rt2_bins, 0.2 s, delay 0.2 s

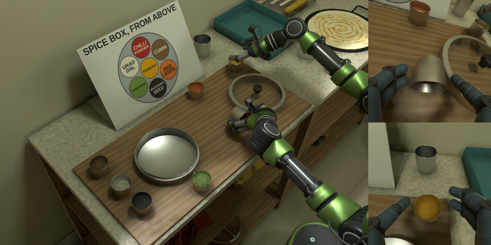R 673 -350 103, 76 -23 -61, -20 -97 12, 62, tips 0 -40 145, 12 39 146, -12 39 146. L 546 -101 49, 66 -43 -62, -39 -90 20, 69, tips 0 43 145, 12 -43 146, -12 -43 146. Camera 304 726 990, 32 -57 -76, -87 -48 -1

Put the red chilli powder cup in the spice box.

0 128 128 128 128 128 128 128 128 128 128 128 128 128 128 128 128 128 128 127 128 128 128 149 128 118 128 128 138 128 128 138 129
